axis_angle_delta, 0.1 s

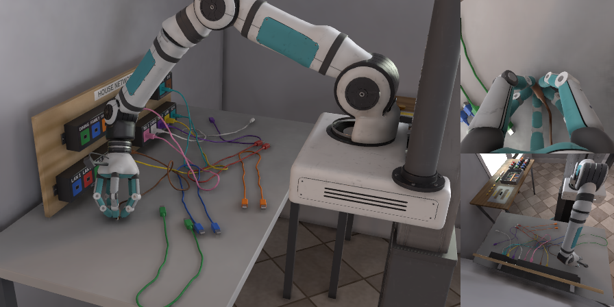R 621 88 21, -17 48 -86, 30 -81 -51, 22, tips 0 -19 145, 17 -5 145, 11 14 145, -12 15 145, -17 -5 145. Base. Camera -2 1071 707, 29 -86 -41, -94 -33 3

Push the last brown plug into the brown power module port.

position: 0.0 0.0 0.0; rotation: 1.00 -0.05 0.00 0.4; gripper: 2.1; thumb: 0.0 0.0 0.0; index: -0.1 0.0 0.0; middle: -0.1 0.0 0.0; ring: 0.1 0.0 -0.1; little: 0.0 0.0 0.0
base: 0.0 0.0 0.0
